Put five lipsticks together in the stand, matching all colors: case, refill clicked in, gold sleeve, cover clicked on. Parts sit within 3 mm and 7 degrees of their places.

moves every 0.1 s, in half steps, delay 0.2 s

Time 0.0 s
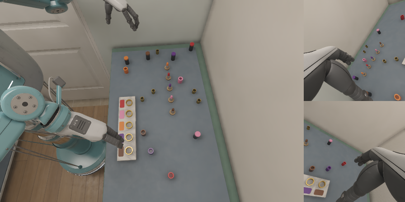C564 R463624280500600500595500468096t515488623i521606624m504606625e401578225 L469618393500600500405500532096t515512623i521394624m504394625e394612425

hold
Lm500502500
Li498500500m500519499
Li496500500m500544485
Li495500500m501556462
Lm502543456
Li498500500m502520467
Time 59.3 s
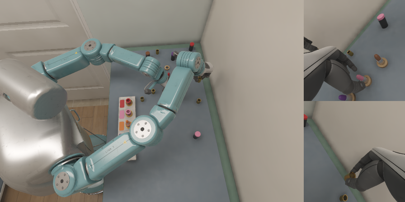C564 R555666358500600500592500540006t516533625i516561625m507545562e496634286 L523687346500600500401500512018t515477625i515429625m507457574e434646382

L500512500t500494499i500506499m499500499
L500506500t500502501i500499501m500500501
Lt500497499i500503499
Lt500503501i500498501
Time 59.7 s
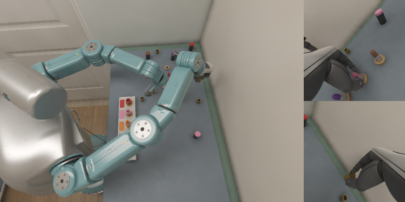C564 R555666358500600500592500540006t516533625i516561625m507545562e496634286 L523691346500600500401500512011t515472624i515434625m506457573e435648382

Lt500502500
Lt500499501i500500501
L500500502t500495500i500505500
L500502502i500506500
Lt500495500i500506500
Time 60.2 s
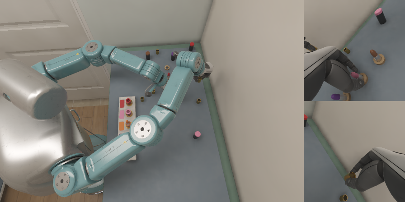C564 R555666358500600500592500540006t516533625i516561625m507545562e496634286 L523692346500600500401500512011t515471624i516434626m507457574e435648382

Lt500496500i501506500
Lt500496500i501506500
Lt500497499i501505499
L500492500t500491497i501510496m500500498
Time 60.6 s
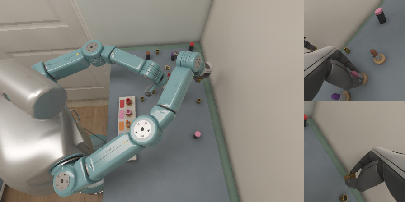C564 R555666358500600500592500540006t516533625i516561625m507545562e496634286 L523692346500600500401500512003t515467625i516441626m507457574e435649382

L500484500t501485494i502515493m500500497
L500476500t501484494m500500497
L500470500t502483494i503515494m500500497
L489462495m500500497
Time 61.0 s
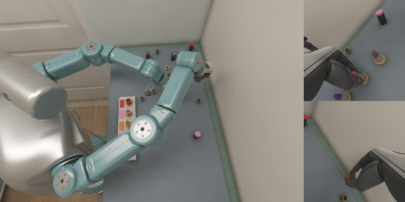C564 R555666358500600500592500540006t516533625i516561625m507545562e496634286 L523689346500600500401500512001t515466624i516442625m507457572e434647382

L473458489t502484495m500500497e488468515
L445458480m500500497
L422462470
L409468464m500500497
